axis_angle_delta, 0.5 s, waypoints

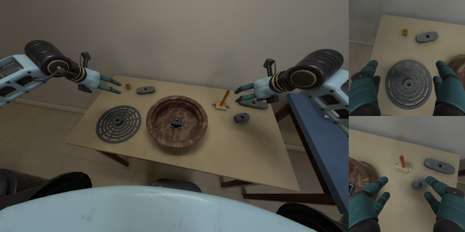R 501 -259 205, 47 9 -88, 20 -98 0, 75, tips 19 -45 131, 19 46 131, -19 46 131, -19 -45 131. L 477 371 201, 48 3 -87, 7 -100 0, 112, tips 19 66 131, 19 -66 131, -19 -66 131, -19 66 131. Base. Head 7 56. Camera 123 8 563, 55 7 -83, 12 -99 0

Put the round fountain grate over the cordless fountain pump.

right position: 0.0 -0.1 0.0; gripper: 7.5; thumb: 0.0 0.0 0.0; index: 0.0 0.1 0.0; middle: 0.0 0.0 0.0; ring: 0.0 0.0 0.0
left position: 0.0 -0.1 0.0; index: 0.0 0.0 0.0; middle: 0.0 0.0 0.0; ring: 0.0 0.0 0.0
base: 4.1 -6.1 10.1
head: 0.1 0.0
